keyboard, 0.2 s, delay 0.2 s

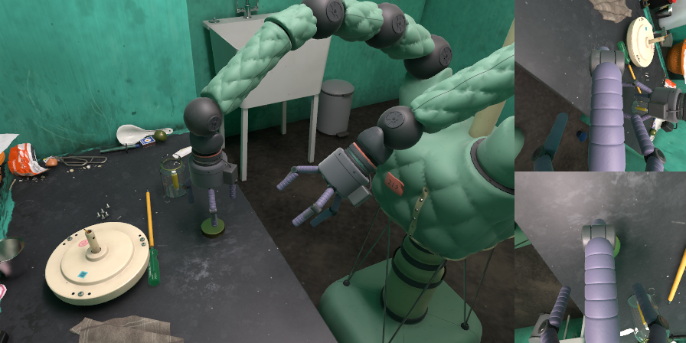R -105 586 639, 1 100 1, -77 1 -63, 102. L 72 482 513, -73 67 -17, -65 -74 -16, 102. Camera 1452, 0 60 80, 100 0 0

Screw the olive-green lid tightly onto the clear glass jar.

R> f13
